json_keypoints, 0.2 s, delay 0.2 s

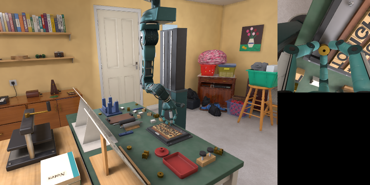R 52 211 35, 0 15 -99, 100 5 0, 25, tips 0 -20 152, 18 11 152, -19 11 152. Base. Camera 695 1041 526, -43 -86 -26, -89 45 -3
{"arm": {"points": [52.7, 193.1, 153.9, 29.6, 209.8, 35.1, 75.0, 212.0, 35.3], "thumb": [0.0, -20.1, 152.1], "index": [18.2, 10.5, 152.3], "middle": [-18.9, 10.9, 151.8]}, "base": [0.0, 0.0, 0.000]}

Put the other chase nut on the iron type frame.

{"arm": {"points": [52.7, 193.0, 153.9, 26.4, 209.6, 35.2, 78.1, 212.0, 35.4], "thumb": [0.0, -24.3, 152.2], "index": [21.4, 12.0, 152.3], "middle": [-20.5, 11.9, 151.8]}}
